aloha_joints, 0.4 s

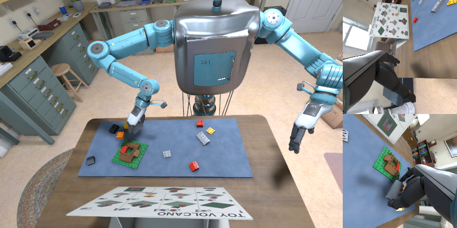R joints 88 75 -104 133 36 -96 97, 386 -402 67, -18 -23 -96, 79 -61 0, 41, tips 16 7 124, 15 81 125, 7 45 63. L joints 55 47 -35 108 58 -75 -21, 561 241 156, 28 20 -94, -57 82 0, 96, tips 15 12 123, 21 -106 124, 4 -106 125. Torso joints 274. Base. Camera 884 -181 685, -68 -6 -73, 1 100 -9
[0.952, 0.812, -0.614, 1.887, 1.018, -1.302, -0.362, 1.00, 0.015, 0.012, 0.123, 0.021, -0.106, 0.124, 0.004, -0.106, 0.125, 1.533, 1.301, -1.823, 2.315, 0.633, -1.674, 1.686, 0.42, 0.016, 0.007, 0.124, 0.015, 0.081, 0.125, 0.007, 0.045, 0.063, 0.274, 0.000, 0.000, 0.000]

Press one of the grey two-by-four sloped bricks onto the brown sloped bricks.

[0.953, 0.812, -0.615, 1.887, 1.018, -1.302, -0.362, 1.00, 0.015, 0.012, 0.123, 0.021, -0.106, 0.124, 0.004, -0.106, 0.125, 1.532, 1.487, -1.822, 2.311, 0.504, -1.195, 1.136, 0.26, 0.016, 0.021, 0.124, 0.016, 0.068, 0.124, 0.007, 0.045, 0.063, 0.274, 0.000, 0.000, 0.000]
